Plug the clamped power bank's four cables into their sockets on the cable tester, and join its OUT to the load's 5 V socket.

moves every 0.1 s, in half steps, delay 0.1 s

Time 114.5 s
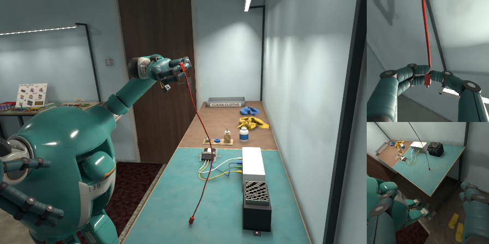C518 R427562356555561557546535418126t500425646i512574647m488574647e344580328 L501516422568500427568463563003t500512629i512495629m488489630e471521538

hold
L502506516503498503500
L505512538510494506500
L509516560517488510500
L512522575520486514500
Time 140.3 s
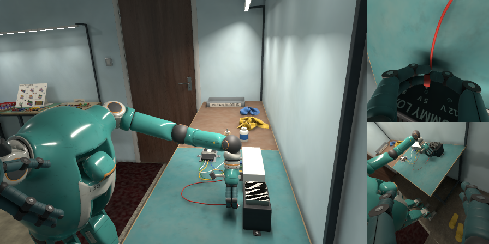C518 R428562356555561557546535418126t500425646i512574647m488574647e344580328 L536646437493594466520534592000t500511628i512498629m488488630e492599514

Lt500484490
hold
Li500512492m500517491
L502500501t500484489
L506500501
L510500500
L512500497
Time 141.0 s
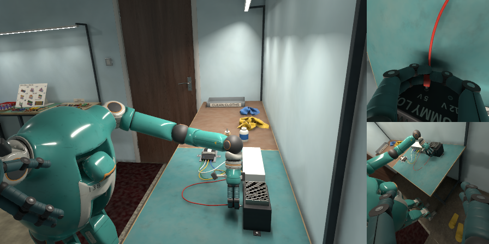C518 R428562356555561557546535418126t500425646i512574647m488574647e344580328 L538646437493594466520534592000t500511628i512499630m488488631e492598512

L514500497
L516500496
L516500496
L514500497
hold
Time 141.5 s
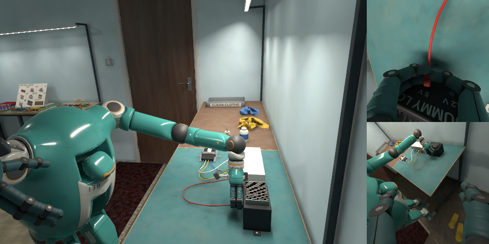C518 R427562356555561557546534418126t500425646i512574647m488574647e344580328 L540646436493594466520534592000t500511628i512499630m488488631e493597510

L510500500
L512500499
L512500497
hold
hold
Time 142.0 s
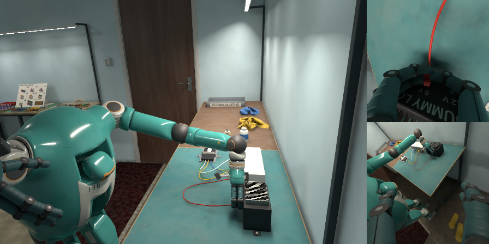C518 R427561356555561557546534418126t500425646i512574647m488574647e344580328 L540646436493594466520534592000t500511628i512499630m488488631e493596509

L504502499
L504500499
L500500500
L498500500
hold
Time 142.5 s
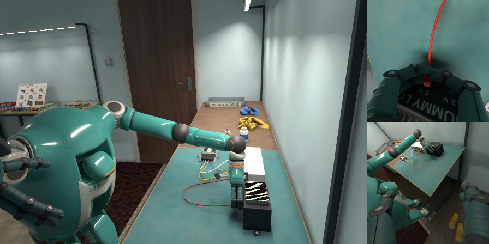C518 R428562356555561557546535418126t500425646i512574647m488574647e344580328 L540646436494594466520534592000t500511628i512499630m488488631e493597510

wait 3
L498500500
L496500501
hold
hold
L500500500
hold
hold
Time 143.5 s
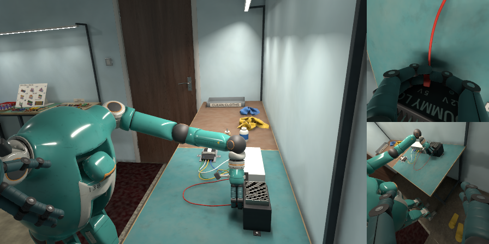C518 R428562356555561557546535418126t500425646i512574647m488574647e344580328 L540646437493594466520534592000t500511628i512499630m488488631e493597510

hold
Lt500485490i500511492m500516491
L498500500t500492495i500502496m500509495
Lt500503500i500490500m500499498
Lt500508502i500484501m500494500
Lt500509502i500485501m500494500
Lt500508502i500489500m500494500
